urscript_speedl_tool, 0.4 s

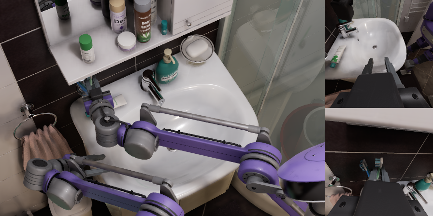R -193 1413 849, -29 34 90, 95 -2 32, 10. L -150 1550 627, 70 60 38, 48 0 -88, 34. Camera 2480, 2 88 47, 100 -2 0

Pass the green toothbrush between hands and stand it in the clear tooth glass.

speedl(in_tool([-0.058, 0.002, 0.060, 0.02, -0.37, 0.02]), a=5) # right
rq_move(254) # right
speedl(in_tool([0.000, 0.000, 0.000, 0.00, 0.00, 0.00]), a=5) # left
rq_move(147) # left
